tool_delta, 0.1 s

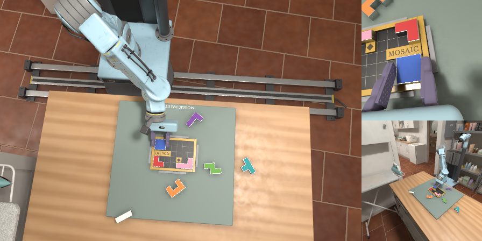R -99 992 141, -5 55 -83, -100 1 7, 38. Base. Camera 1028, -1 98 22, 100 1 0

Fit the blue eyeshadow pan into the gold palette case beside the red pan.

R499501501500500500533
